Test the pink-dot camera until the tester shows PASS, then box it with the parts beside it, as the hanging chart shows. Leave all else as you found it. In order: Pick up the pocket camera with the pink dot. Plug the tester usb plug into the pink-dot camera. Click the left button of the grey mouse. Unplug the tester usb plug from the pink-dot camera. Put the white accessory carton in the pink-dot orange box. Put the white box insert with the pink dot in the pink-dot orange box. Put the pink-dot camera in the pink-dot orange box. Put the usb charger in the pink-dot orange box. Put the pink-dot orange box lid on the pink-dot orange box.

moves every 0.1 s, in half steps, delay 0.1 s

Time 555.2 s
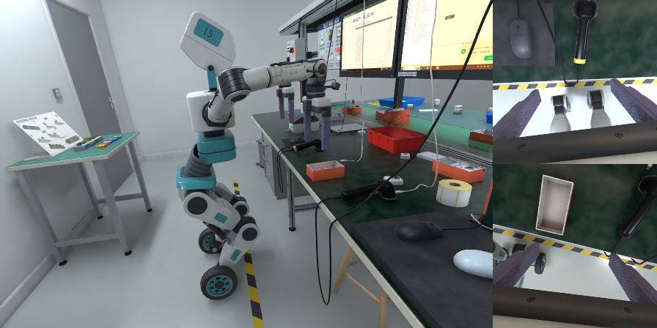C521 R561572475500600500521500402128e492509445 L550569585500600500521500402128e511513648

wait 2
R503500498499498498500
R510500494496496493500
R517500493494494490500
R524498489492490486500e494494501
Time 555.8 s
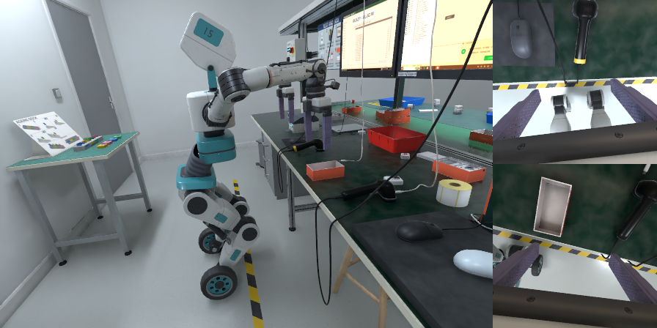C521 R562572474503600498523497403128e491509445 L550569585500600500521500402128e511513648

R532496487490486483500e491492500
R536492487486484478500e490494499
R542490485484480475500e487494498
R549484486482476471500e486494499
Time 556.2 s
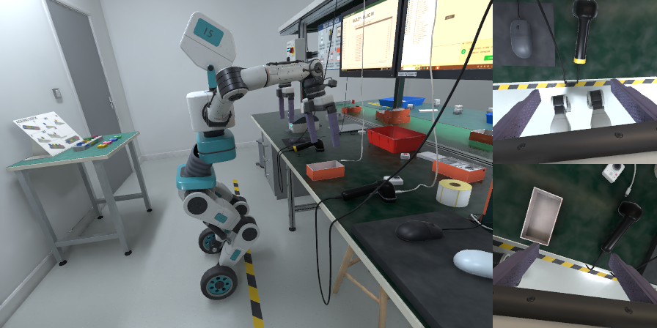C521 R569571471518598490532485407128e490508445 L550569585500600500521500402128e511513648

R555476488480472468500e483494498
R558468493476468465500e480494497
R560458501474462462500e480494497
R560450510471458461500e476494495
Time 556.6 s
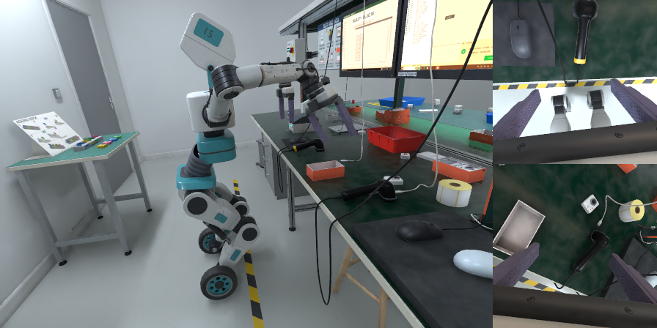C521 R582565469545588482546460421128e486506445 L550569585500600500521500402128e511514648

R557440521468454459500e475494496
R552434535465450458500e472496495
R543428549462446457500e472500495
R534424561464446456500e469500494
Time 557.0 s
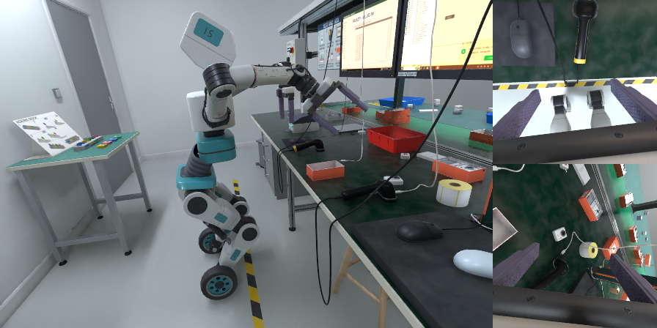C521 R594551475575564484552428454128e481505444 L550569585500600500521500402128e511513648

R525422566468450456500e470500496
R518426565477456458500e472502495
R511432560487460461500e474504494
R505440550497464465500e474504494
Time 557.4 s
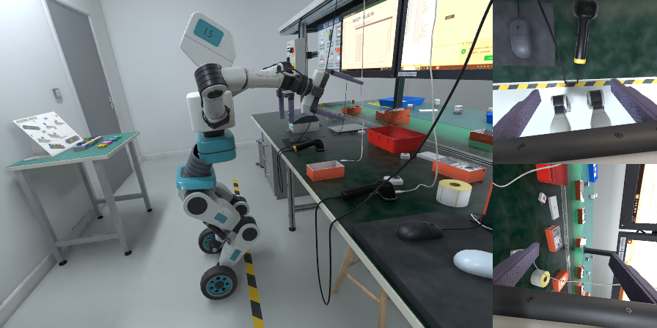C521 R599535489594535505535407489128e475504444 L550569585500600500521500402128e511514648

R498452542502466471500e475508493
R490464535501464477500e477514492
R482474529489460476500e476526486
R473480522471458473500
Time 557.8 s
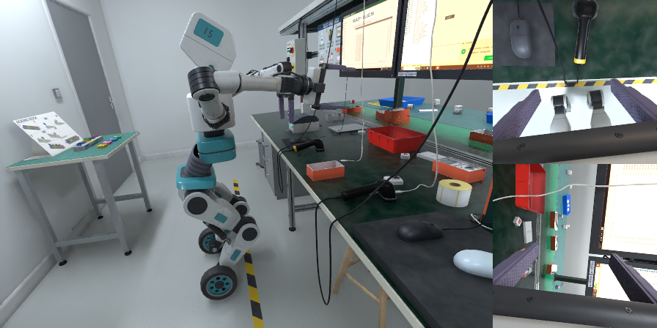C521 R598525498594515530516401497128e469506442 L550569585500600500521500402128e511513648

R472486516455458465500
R473492517447460459500
R472504523446462457500
R470518528443462456500
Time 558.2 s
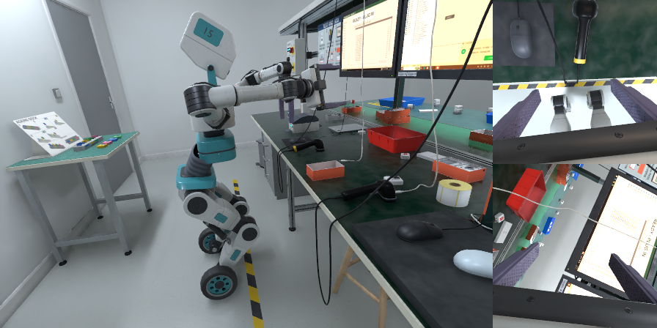C521 R592523502583506555485407532128e465517437 L550569585500600500521500402128e511513648

R467530532442462457500
R467542535442460457500e523552492
R468552536442458457500e530556492
R470562537440458458500e535544497
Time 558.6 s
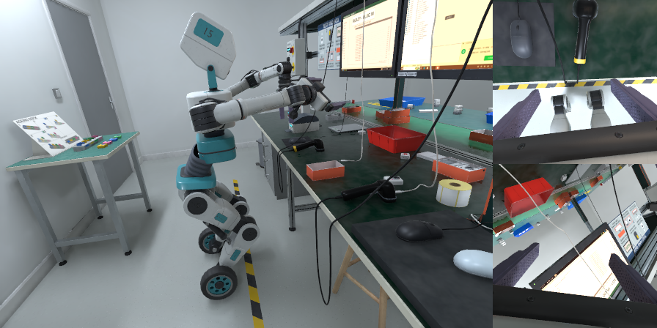C521 R584530509566510575444440557128e468530434 L550569585500600500521500402128e511514648

R471570534440458458500e538534499
R472576527439456461500e542528502
R472574520439454461500e541520504
R476578511441454464500e542514506
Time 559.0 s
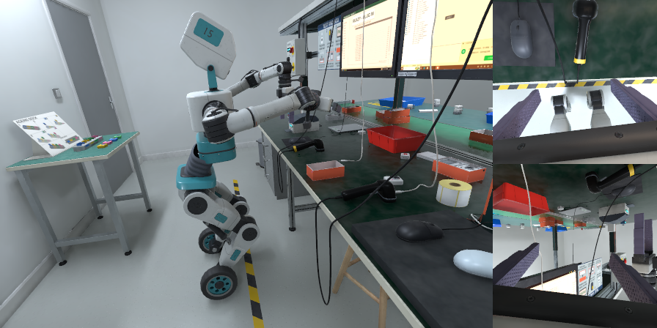C521 R578546516545530584414489550128e476538434 L550569585500600500521500402128e511513648

R479576500442456466500e543510508
R484572488441456469500e543504511
R487568477443456472500e543500511
R491560468445456476500e542498513
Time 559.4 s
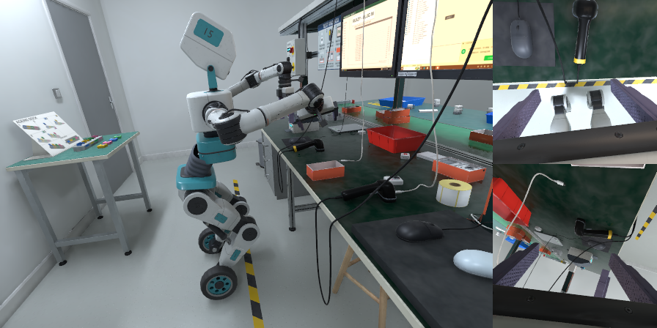C521 R574562515528557577405528513128e485540436 L550569585500600500521500402128e511514648

R494552457447458479500e536486512 Le500498500
R497542449447462484500e530478513 Le499500498
R500536434442460482500e530476513
R502530421438460484500e528472514
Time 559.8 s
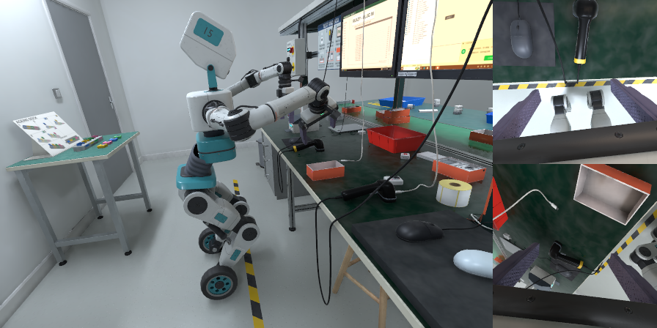C521 R572573506518579559411539475128e493539438 L550569585500600500521500402128e511513648

R501514428451468491500e523472512
R501506436459474496500e518474511
R502498437461478496500e515476510
R501494440464480497500e515478510
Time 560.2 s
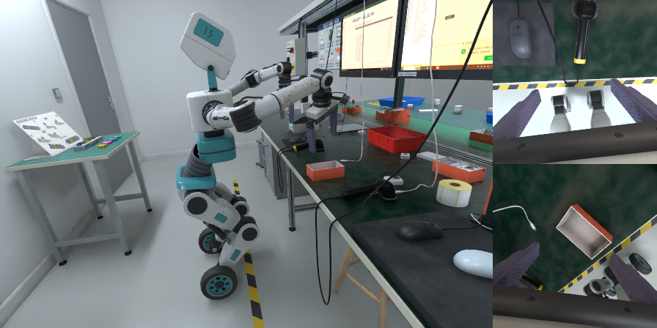C521 R573576490513595530425529441128e498533441 L550569585500600500521500402128e511513648

R500490443468484500500e509476509
R499486450473488501500
R499486457478490501500
R497488463480492502500
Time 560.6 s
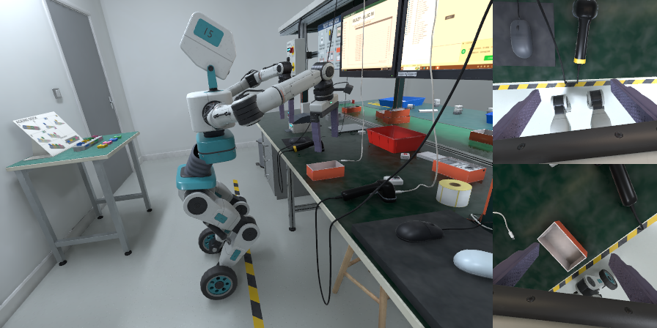C521 R573573478510599509433514427128e500528443 L550569585500600500521500402128e511513648

R497488470485492502500
R498490480488494500500e502486503
R500494488493498499500
R499498494496500500500
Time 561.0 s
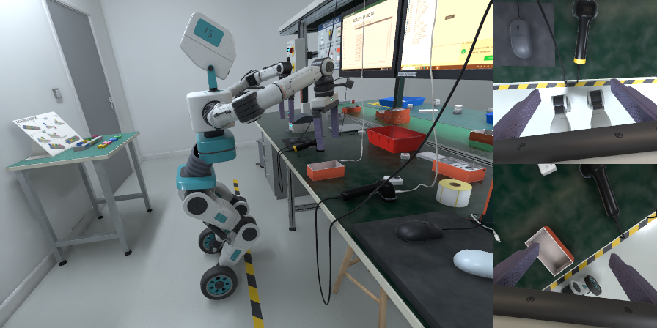C521 R572571473510600499436506423128e500526443 L550569585500600500521500402128e511513648

hold
R500500500
hold
R500500500500500500460
R512504500501496497460
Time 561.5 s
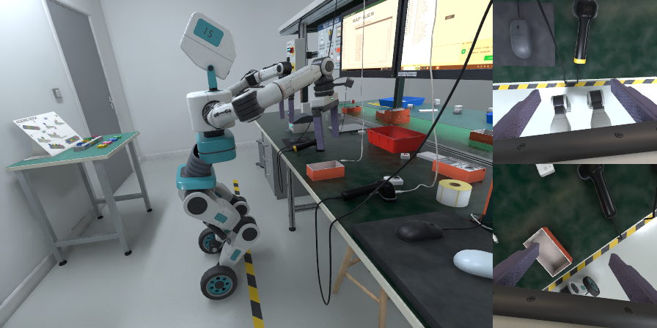C521 R572571472509600498436504423128e500525443 L550569585500600500521500402128e511513648

R529508498501492493460
R554516495498486488500
R578522495495482480460
R596528495490478474465
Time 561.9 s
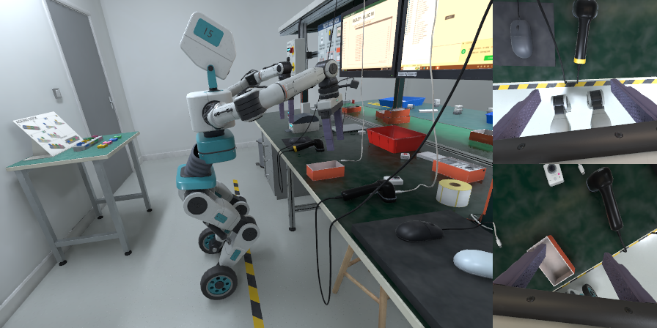C521 R581573471516599498443508418092e502525444 L550569585500600500521500402128e511513648

R607532490484476468500
R613536489479476463500
R613538489478476462500e520504512
R610540487478478464500
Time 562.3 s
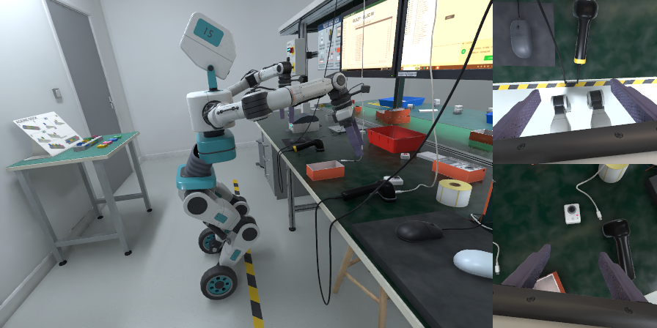C521 R604581469539591491461508408088e507526447 L550569585500600500521500402128e511513648

R604544485479478466500
R585550484483480473500
R562552484489482481500
R538542486493488488500
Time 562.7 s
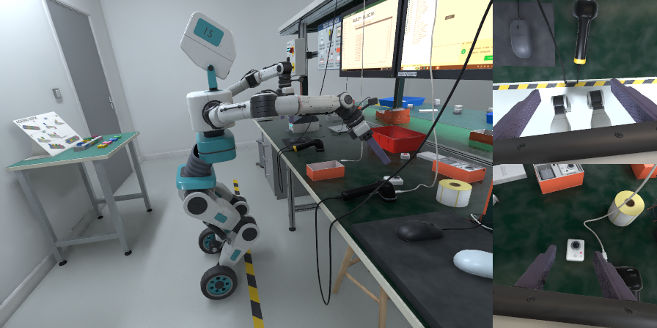C521 R624591466559580487476501403068e513529451 L550569585500600500521500402128e511513648

R521530488496492493500
R510514494
R505506497
hold
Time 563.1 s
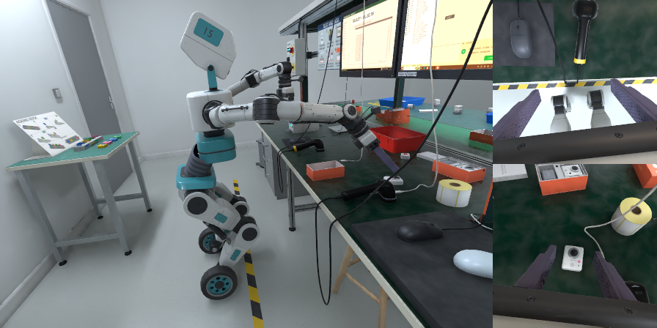C521 R629597464563577488481500402068e515531452 L550569585500600500521500402128e511513648

hold
R500502500
R508516498
R517534497
R517550497
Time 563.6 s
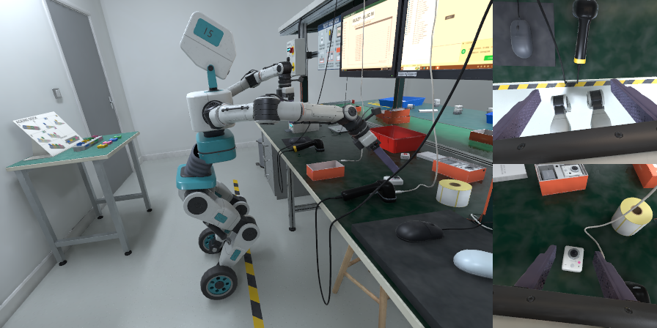C521 R629598464563577488481500402068e516532452 L550569585500600500521500402128e511513648

R512554498501500497500
R506544499
R502530499
R500514500
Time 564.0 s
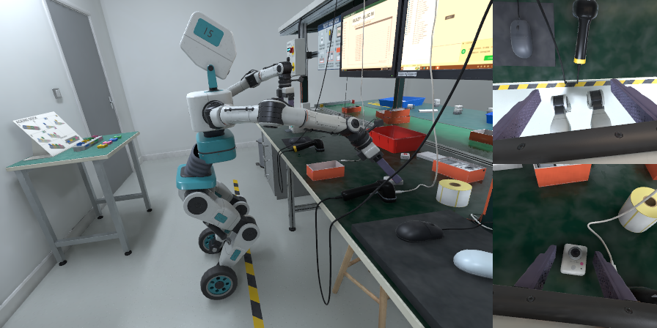C521 R632609463564576488481500402068e519536455 L550569585500600500521500402128e511513648

hold
hold
R499498498500500500460
R500498500500500500460
R500500500500500500460
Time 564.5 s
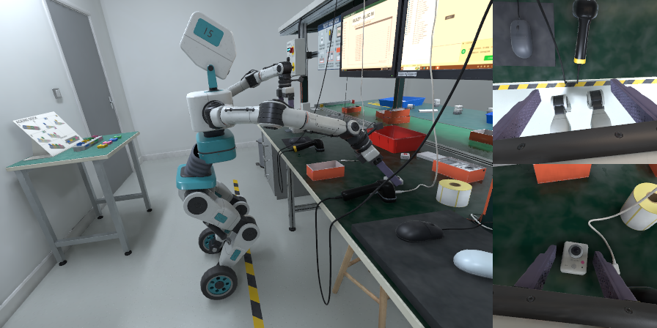C521 R632611463564576488482500402068e519536455 L550569585500600500521500402128e511513648

R500500500500500500460
R500500500501500502490
R500500500501500502490
R500500500500500500490
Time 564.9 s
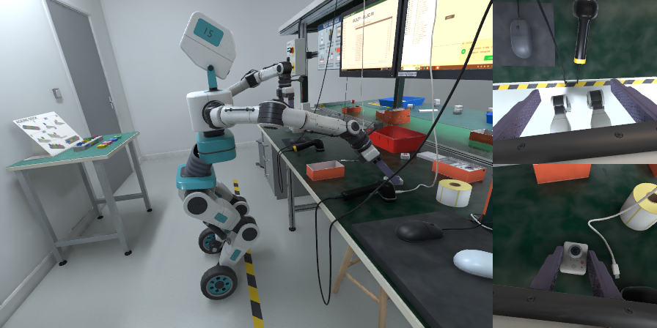C521 R632610463563576488481501402044e520536455 L550569585500600500521500402128e511513648

hold
hold
hold
hold
R500482500e497488499
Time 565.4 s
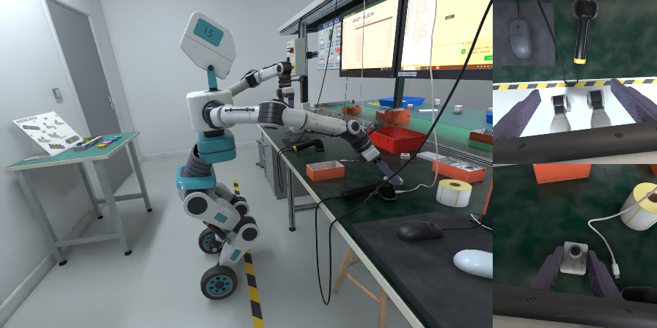C521 R632611463564576488481501402044e520536455 L550569585500600500521500402128e511513648

R500460500e494480497
R498438501
R491428505
R468428513501500506500
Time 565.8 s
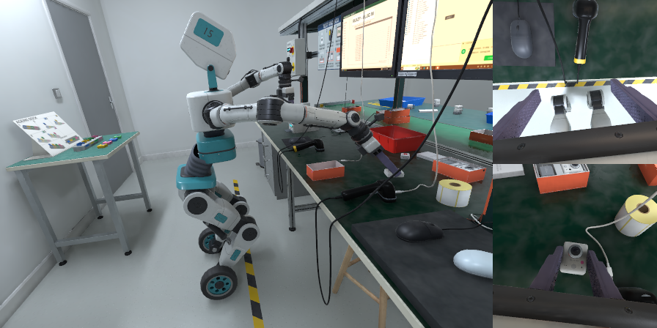C521 R632601463564576488481501402044e518533454 L550569585500600500521500402128e511513648

R443432525502500512500
R421444535503500517500
R407456543504500519500
R400464547505500520500
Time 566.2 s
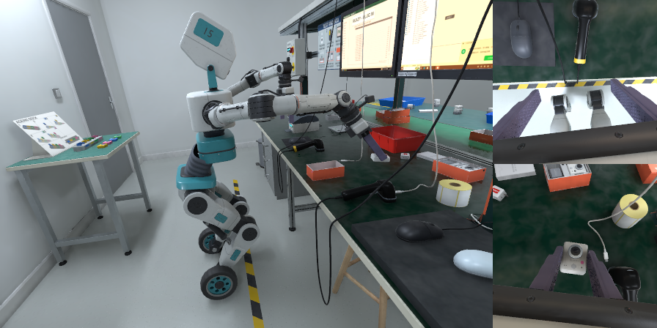C521 R618587470557582490481500402044e511529449 L550569585500600500521500402128e511513648

R397468546503500521500
R396472547503500521500e474490487
R396474547504500523500e478488489
R396472547504502523500
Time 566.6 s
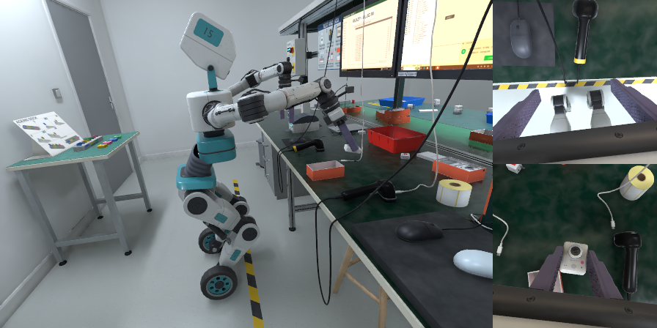C521 R596580480545589492481500402044e504527445 L550569585500600500521500402128e511513648

R399470545506502522500
R411472538504500519500
R426476532503500517500
R448484522502500512500
